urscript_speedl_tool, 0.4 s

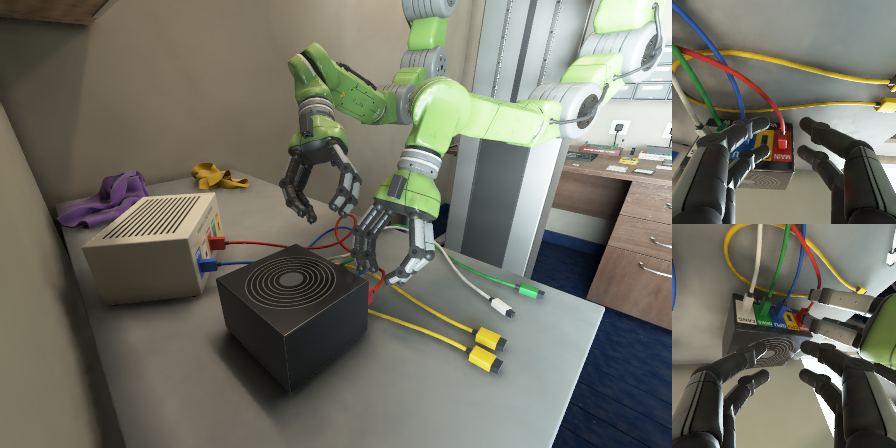R -23 170 432, 6 75 -66, 94 -27 -22, 37, tips 19 -26 146, 18 26 146, -18 26 146, -18 -25 146. L 65 252 388, -34 87 -36, 74 1 -67, 33, tips 19 24 146, 18 -24 147, -18 -24 147, -18 24 147. Base. Camera 325, -1 41 91, 100 2 0

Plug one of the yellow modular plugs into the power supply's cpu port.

speedl(in_tool([0.119, -0.050, -0.093, -0.01, 0.11, 0.47]), a=5) # right
rq_move(181) # right
set_thumb([0.000, 0.000, 0.000]) # right
set_index([0.000, 0.000, 0.000]) # right
set_middle([0.000, 0.000, 0.000]) # right
set_ring([0.000, 0.000, 0.000]) # right
speedl(in_tool([-0.027, 0.111, -0.052, -0.17, 0.30, -0.96]), a=5) # left
rq_move(189) # left
set_thumb([0.000, 0.000, 0.000]) # left
set_index([0.000, 0.000, 0.000]) # left
set_middle([0.000, 0.000, 0.000]) # left
set_ring([0.000, 0.000, 0.000]) # left
set_base([0.000, 0.000, 0.000])
